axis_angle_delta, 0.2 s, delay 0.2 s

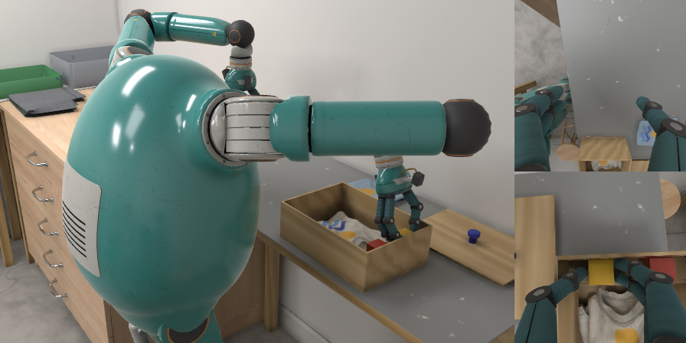R 383 -288 84, 0 -40 -92, -100 1 -1, 38, tips 0 -28 145, 12 27 147, -12 28 146. L 340 263 197, 0 0 -100, 100 -8 0, 105, tips 0 62 146, 12 -60 147, -12 -61 147. Base. Camera -504 -937 677, 55 73 -40, 80 -60 1

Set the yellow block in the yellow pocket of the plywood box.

right position: 0.0 0.4 2.2; gripper: 3.9; thumb: 0.0 0.0 0.0; index: 0.0 0.0 0.0; middle: 0.0 -0.1 0.0
left gripper: 10.6; thumb: 0.0 0.0 0.0; index: 0.0 -0.1 0.0; middle: 0.0 0.0 0.0
base: 0.0 0.0 0.0
